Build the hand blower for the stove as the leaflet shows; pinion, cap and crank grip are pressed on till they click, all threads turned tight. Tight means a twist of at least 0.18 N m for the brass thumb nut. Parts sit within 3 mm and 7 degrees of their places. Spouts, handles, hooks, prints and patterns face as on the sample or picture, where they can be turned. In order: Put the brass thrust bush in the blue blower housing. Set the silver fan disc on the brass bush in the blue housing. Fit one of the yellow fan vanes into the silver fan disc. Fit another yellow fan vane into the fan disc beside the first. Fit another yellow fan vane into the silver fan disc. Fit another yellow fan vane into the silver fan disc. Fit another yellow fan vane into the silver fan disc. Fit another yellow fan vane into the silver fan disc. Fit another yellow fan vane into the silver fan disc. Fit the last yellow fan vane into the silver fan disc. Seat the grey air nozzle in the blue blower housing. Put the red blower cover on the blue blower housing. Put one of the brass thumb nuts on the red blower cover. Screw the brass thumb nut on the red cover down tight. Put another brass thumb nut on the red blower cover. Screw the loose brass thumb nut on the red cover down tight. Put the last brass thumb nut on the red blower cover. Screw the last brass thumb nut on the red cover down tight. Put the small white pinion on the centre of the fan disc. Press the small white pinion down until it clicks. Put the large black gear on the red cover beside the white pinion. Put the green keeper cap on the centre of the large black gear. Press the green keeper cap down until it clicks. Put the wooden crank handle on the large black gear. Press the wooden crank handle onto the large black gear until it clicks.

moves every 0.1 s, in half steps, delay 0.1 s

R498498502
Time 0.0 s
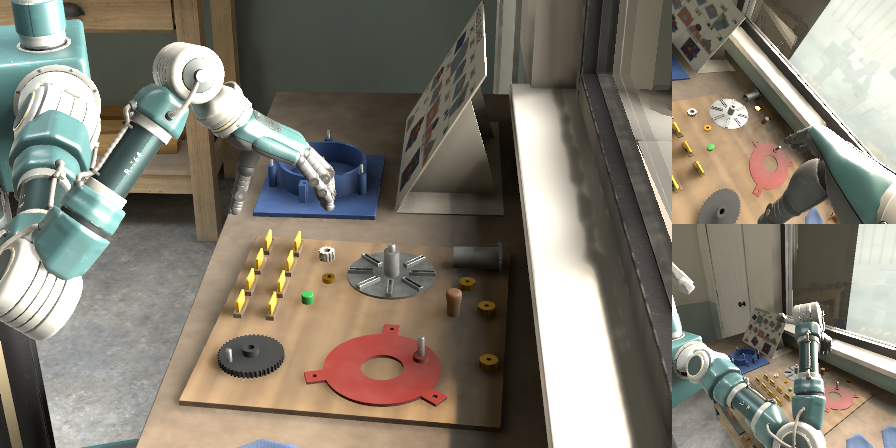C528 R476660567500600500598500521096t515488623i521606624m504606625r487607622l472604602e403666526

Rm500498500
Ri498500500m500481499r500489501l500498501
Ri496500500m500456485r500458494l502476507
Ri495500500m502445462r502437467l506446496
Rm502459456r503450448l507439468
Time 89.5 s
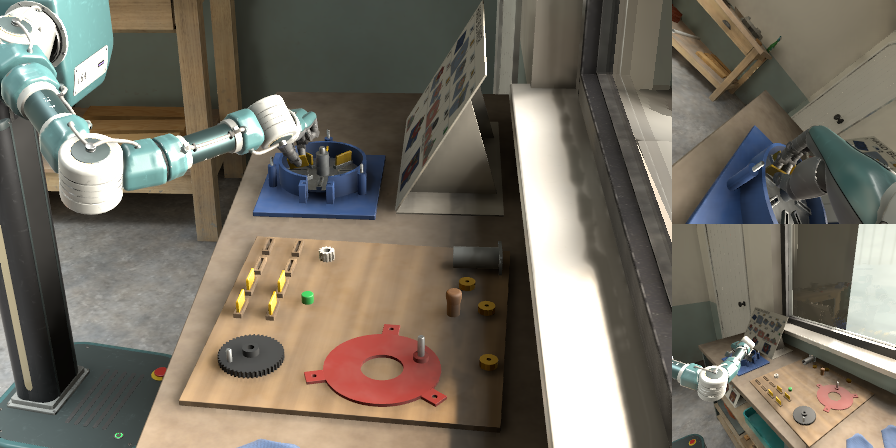C528 R477711709522591534506464593000t515539625i524553626m507554625r490542556l478542551e401675624

R496500500494502502500
R496500502490502501500
R494500506484504501500
R493500508482504501500
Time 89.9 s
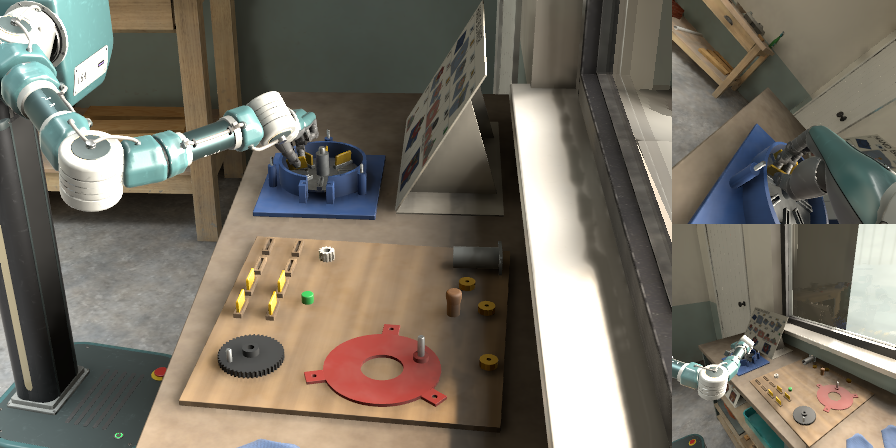C528 R476711708521593530507468595000t515539625i524553626m507554625r490542556l478542551e401674624

R493498512480506503500e518464501
R495500512479506507500
R501500514479506517500
R507504513480506527500
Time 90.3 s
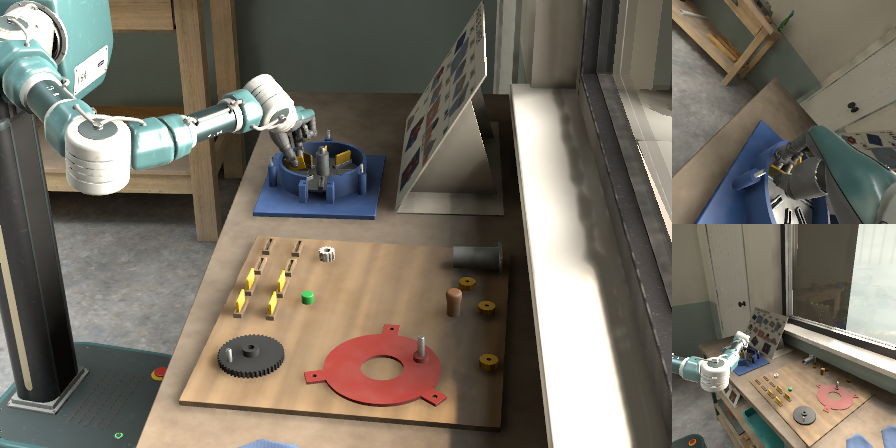C528 R475711710519597515512482598000t515539625i524553626m507554625r490542556l478542551e404667624

R511508513482506531500
R509508511484504527500
R503504508489502515500
hold
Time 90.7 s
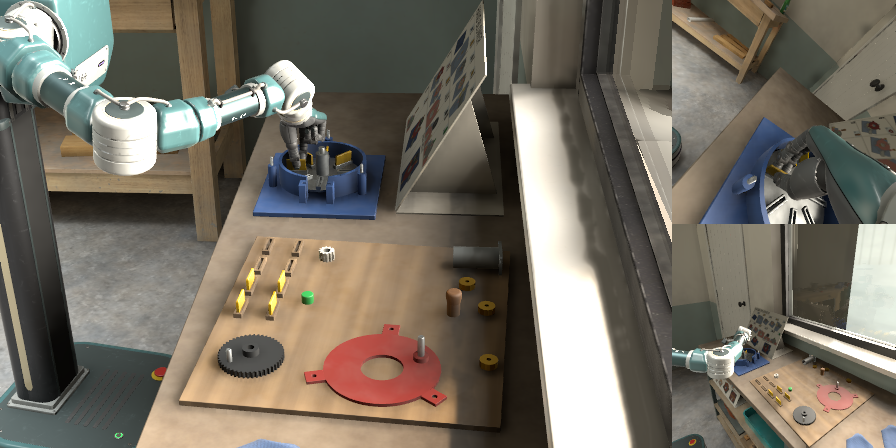C528 R477713711500600503517497598000t515539625i524553626m507554625r490542556l478542551e414663631

Rt502510497i499496499r500501499
hold
hold
hold
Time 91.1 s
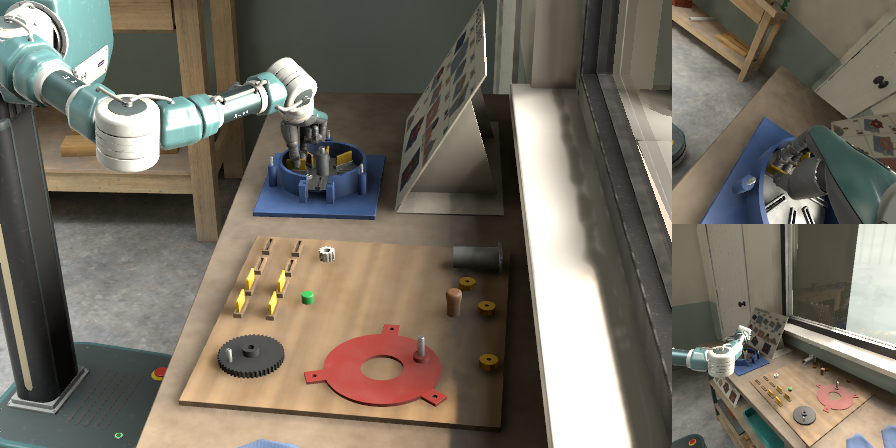C528 R477713711500600502517498598000t515539624i524553626m507554625r490543556l478542551e415662632

hold
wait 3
R498502502
hold
hold
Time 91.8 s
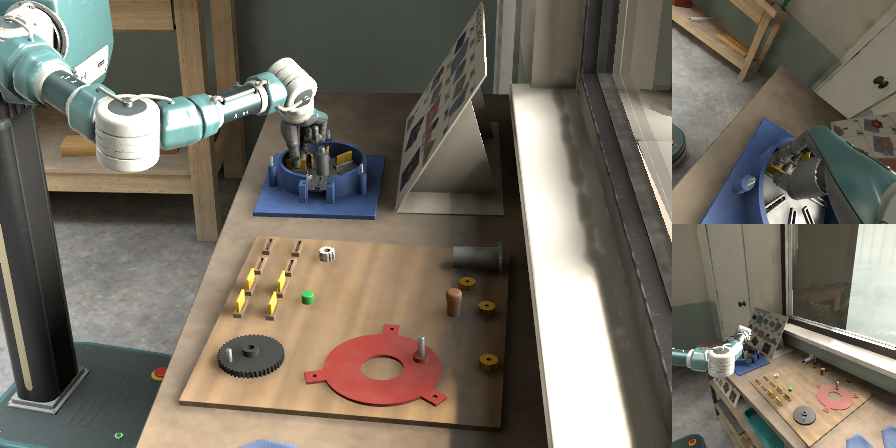C528 R477713711500600502517498598000t515539624i524553626m507554625r490543556l478542551e415662632

hold
Rt501505498i500498499m500498499
Rt501500500i500499500m500499500
Rt500499500i500501500m500501500
Rt500499500i499502500m500502500
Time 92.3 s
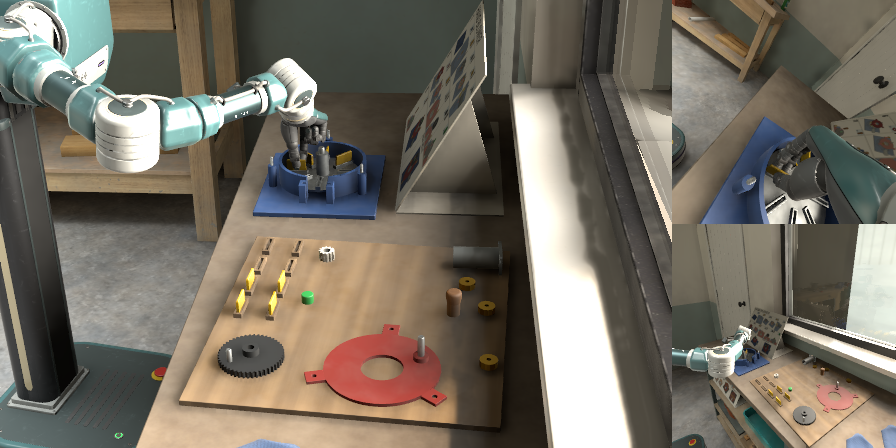C528 R477713711500600502517498598002t515538625i524554626m507555625r490543556l478542551e415662632

Rt500498500i500503500m500503500
Rt500497500i500503500m500503500
Rt500494500i500508500m500506500r500498504l501498502
Ri500507499r500499504l500499503
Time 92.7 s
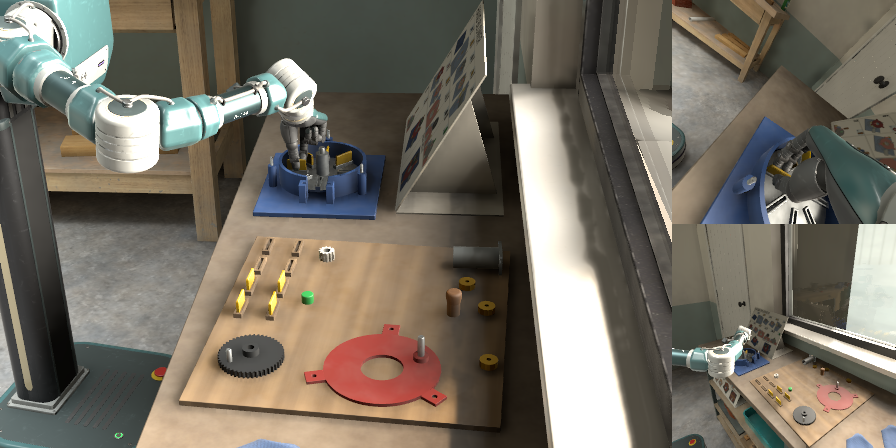C528 R477713711500600502517498598008t515535625i524557626m507558625r490543556l478542551e415662632

Ri500504499r500498507l501498505
Rt500499500l500499504
Rr500500504
Rr500500502l500500502
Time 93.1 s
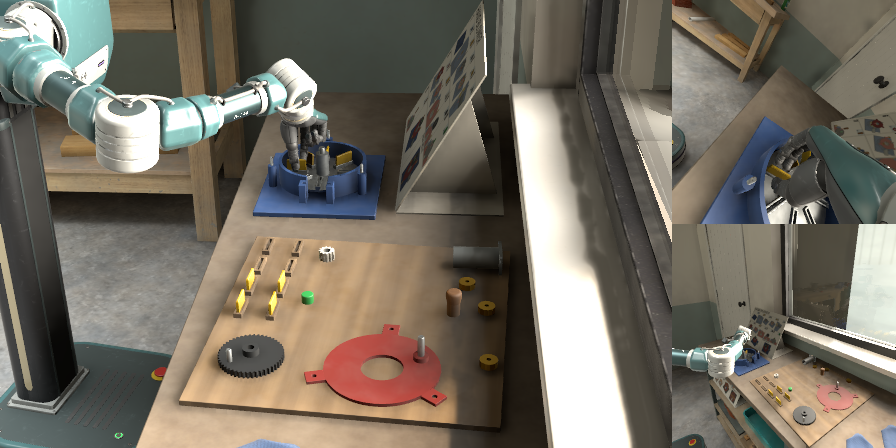C528 R477713711500600502517498598016t515531625i524562625m507562625r490541563l478540556e415662632

R500496502r500500502
R500490502l501500502
R498482500r500500502
R498472498500502500500
R499466484500508500500
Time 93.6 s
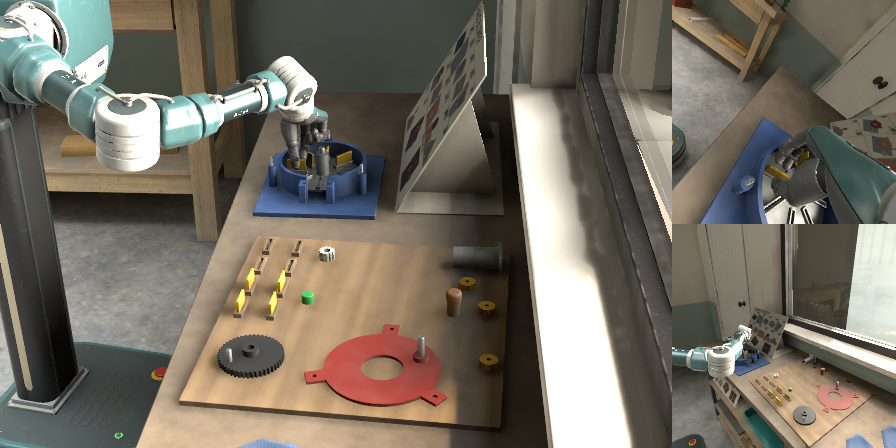C528 R477712711500600502517498598016t515531625i524562625m507562625r490541565l479540559e415662632

R498466468500516502500e476476474
R496472444500526502500e462474463
R495480423498536500500
R494490407498542500500
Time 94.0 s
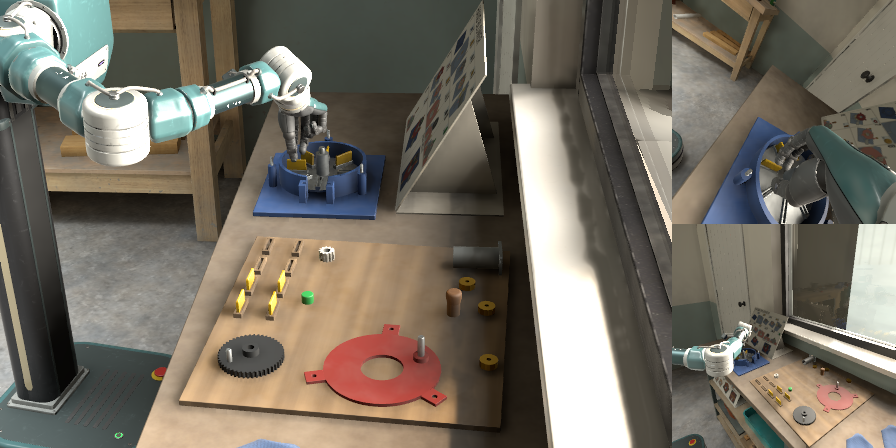C528 R476705704499600502528498596016t515531625i524562625m507562625r490541566l479540559e411657627

R495494397498546502500
R495496393498548502500
R495496393498550500500e427482461
R493498393498550500500
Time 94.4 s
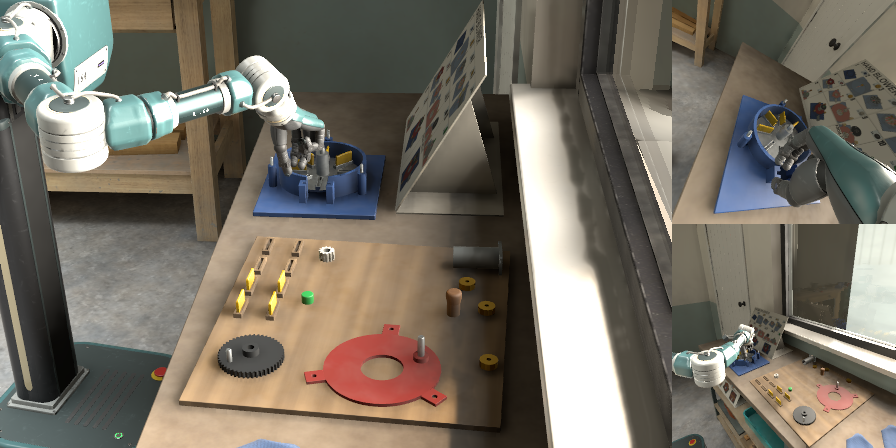C528 R476704683499600502557499582016t515531625i524562625m507562625r490541566l479540559e396655617

R493498393498550500500
R493500393498550502500
R495502393498550502500
R495504393496550500500
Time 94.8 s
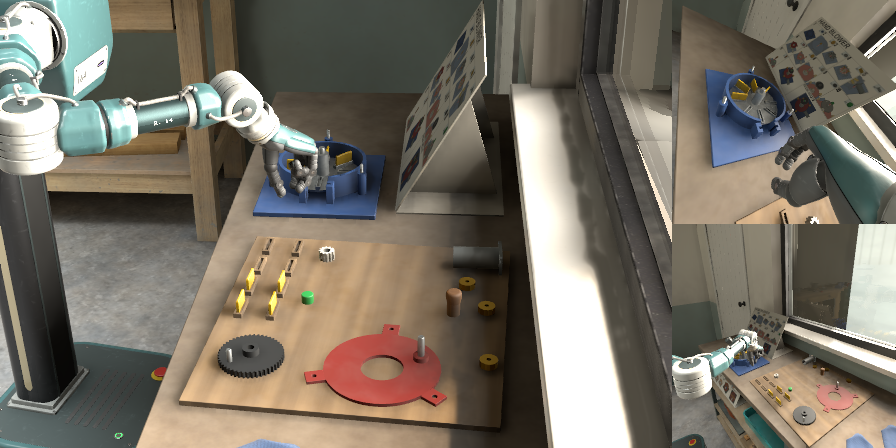C528 R474703661500600501582500557016t515531625i524562625m507562625r490541566l479540559e382652611

R495506393496548500500
R493508393498548500500e459496491
R495512393498550500500e466494494
R495512395498548500500
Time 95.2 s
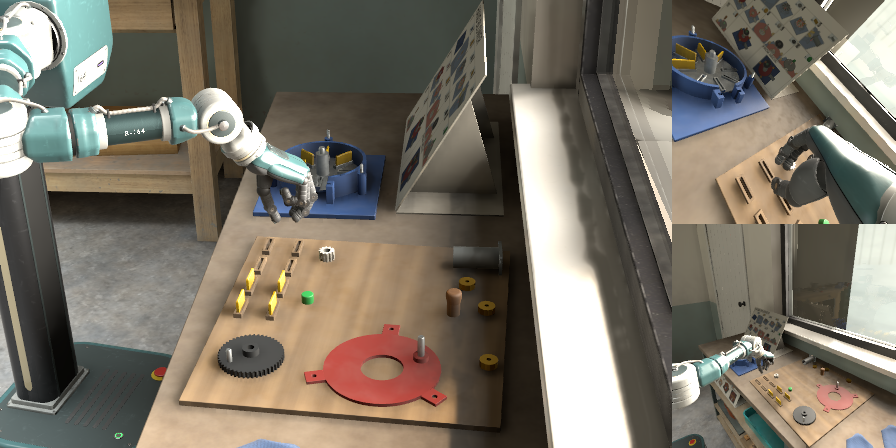C528 R473705638499600500597501526016t515531625i524562625m507562625r490541566l479540559e372652608

R495516401498546500500
R494516415498540500500
R495516431498532500500
R497512456498522500500
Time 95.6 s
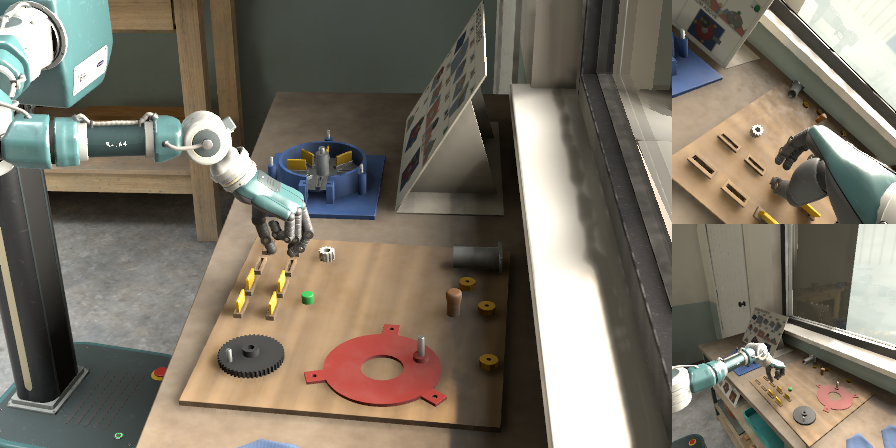C528 R472708618500600500600500493016t515531625i524562625m507562625r490541566l479540559e367652608

R498512476498512500500
R499508490
R500502498500502500500
R500498504
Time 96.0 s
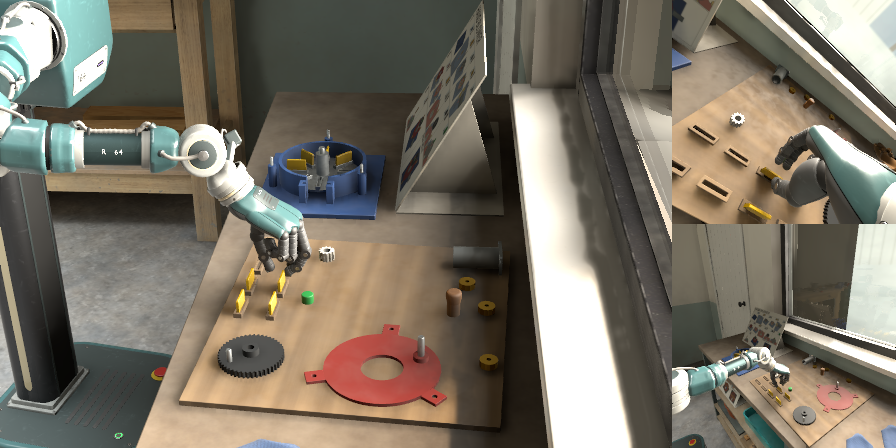C528 R472711610499600499598500483016t515531625i524562625m507562625r490541566l479540559e366653608

hold
hold
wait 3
R500496502
hold
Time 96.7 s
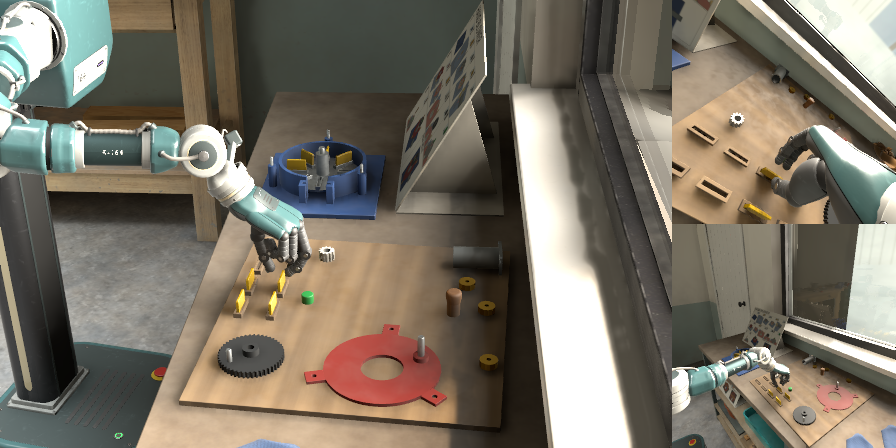C528 R472711611499600499598500482016t515531625i524562625m507562625r490541566l479540559e366653608

hold
hold
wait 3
R498506502
R498514502498500500500
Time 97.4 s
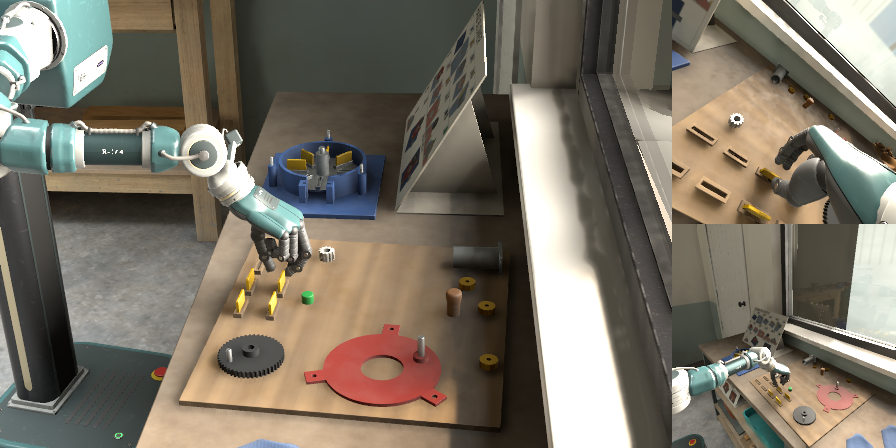C528 R472710611500600499598500482016t515531625i524562625m507562625r490541566l479540559e366653608

R498522502
R498524504498498498500t500504500i500498500m500498500
R498520502t500506500i500496500m500495500
R498512502t500506500i500496500
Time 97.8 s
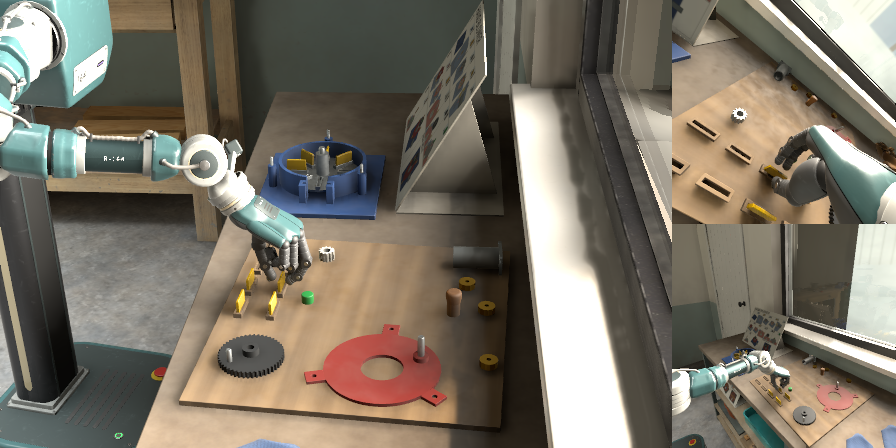C528 R472715611500600499599500483014t515533625i524561625m507561625r490541566l479540559e367654608

Rt500506500i500495500m500495500
Rt500505500i500495500m500495500
Rt500505500i500495500m500495500
Rt500502499i500495500m499500500
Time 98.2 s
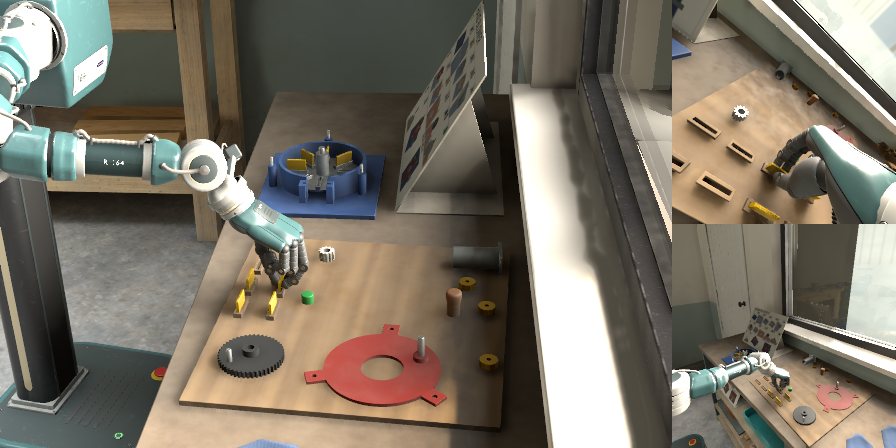C528 R472716610500600498599499483002t515539625i524556626m507555625r490541566l479540559e366654608

Rt500506498i499499499m499499499r500500499
Rt501511496i499498498m499497498r500500497l500500498
Rt501512496i499497498m500496498
Rt501510497r500500497l501500497
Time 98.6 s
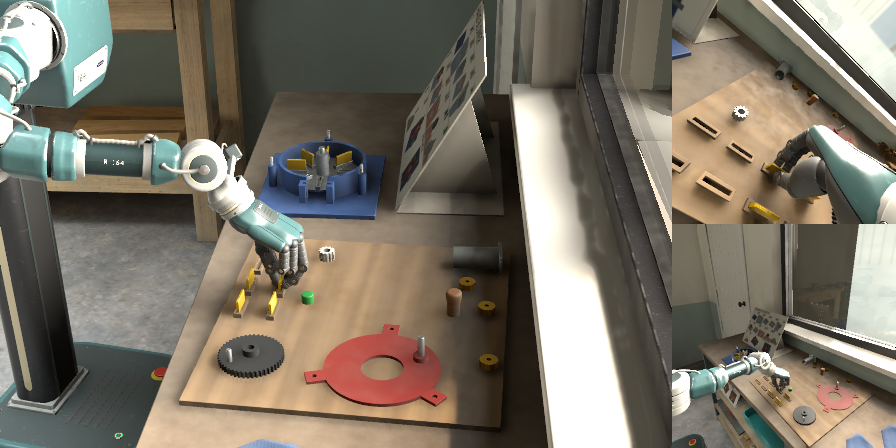C528 R472716610500600498599499483000t515540624i524556625m506555625r490541564l479540558e366654608

Rm500495498r500500497
Rr500500497l501501498
Rr500500497l500500498
hold
Rr500500497l500500498
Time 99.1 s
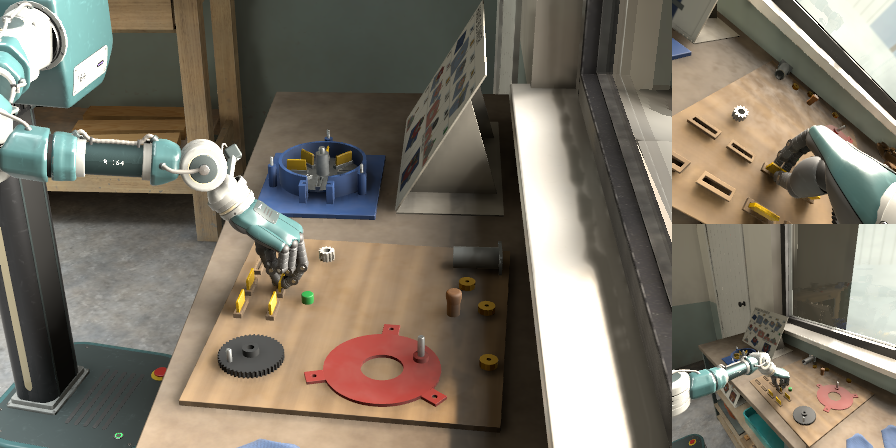C528 R472716610500600498599499483000t515540625i524555625m507555625r490541560l479540554e366654608

hold
R500492502
R500486504r500501498l500501498
R499478510502494500500
R499472520502488500500
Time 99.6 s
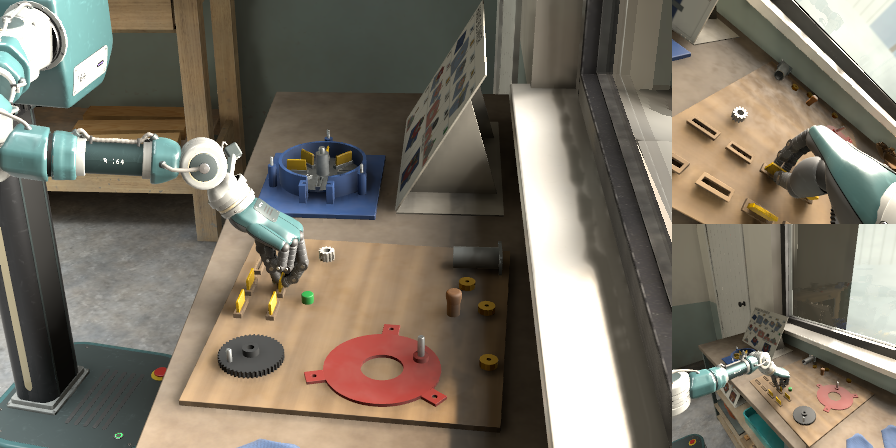C528 R472715610500600498599499483000t515540625i524555625m507555625r490541558l479540552e366654608

R502470534504476500500i498495498r499501499l500501499
R503472546506466500500e508492501
R504478558508454501500e514492501
R505484569510446499500
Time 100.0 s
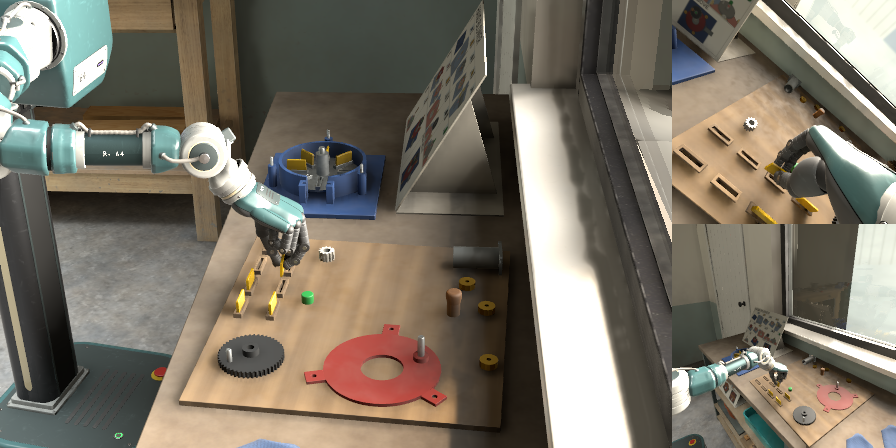C528 R473710616500600501600500498000t515540625i523555625m507555625r490542556l478542551e367653608

R505488575512442497500
R505486577512440497500
R505488579512440495500
R505488577512440495500
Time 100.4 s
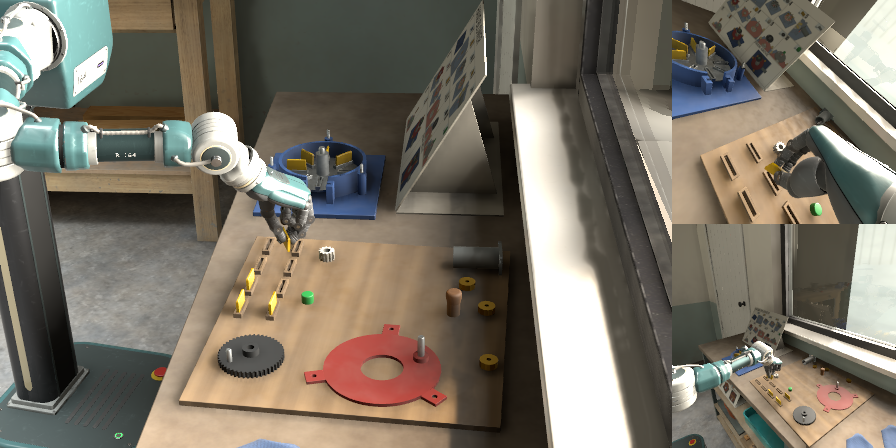C528 R474707631499600509593498537000t515540625i523555625m507555625r490542556l478542551e372654608

R503490576513442493500
R505490577513442491500
R505490577513442491500
R505490577515440491500e560518524
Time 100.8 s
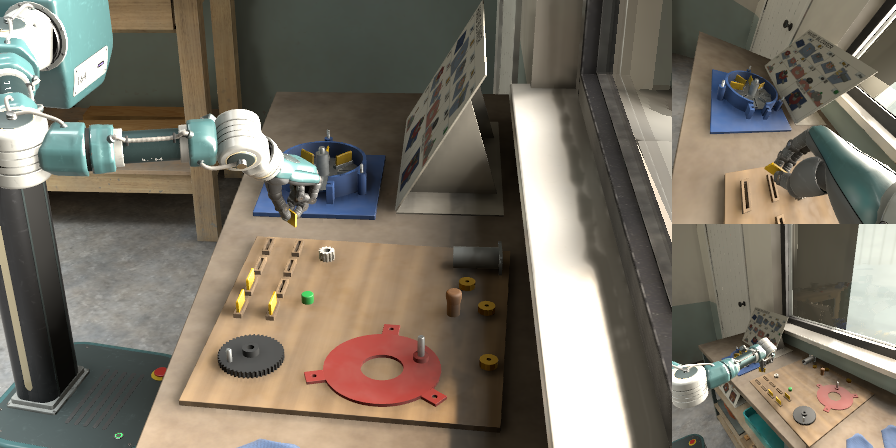C528 R475705646498599517570489571000t515540625i523555625m507555625r490542556l478542551e380658611

R505492577515442489500e560514526
R505494575513442487500
R505494575513442487500
R505494577515442485500
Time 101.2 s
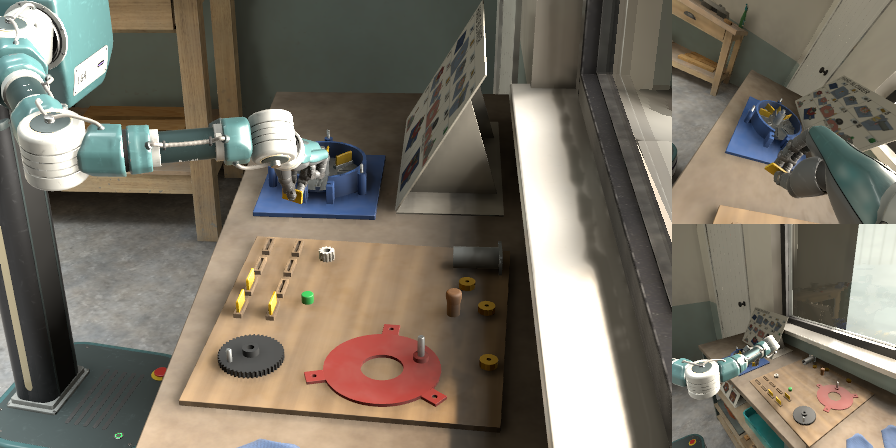C528 R476704662497597525534477591000t515540625i523555625m507555625r490542556l478542551e393661616

R505494577515444485500
R505494577513444483500
R505494577513444481500e568512555
R505496577515446481500e568508559
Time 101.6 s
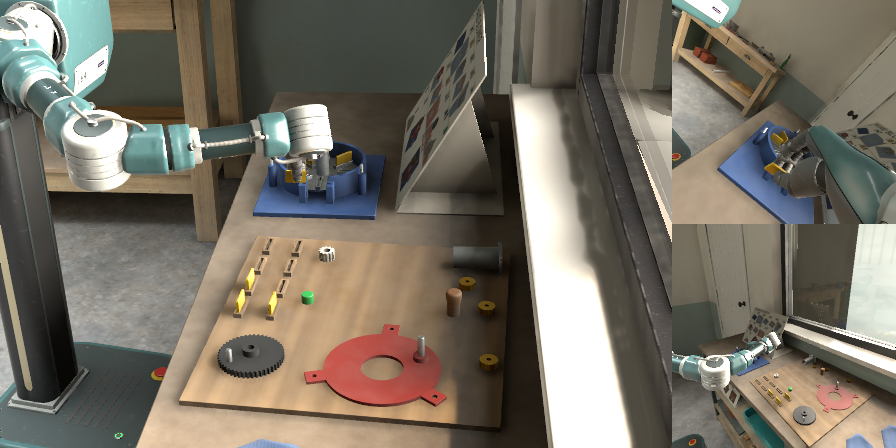C528 R478702678495594533492466594000t515540625i523555625m507555625r490542556l478542551e406666625

R505496575515448481500t500509497i500496499r500501500
R505500571513450481500
R504510558511458483500
R503520546509468487500
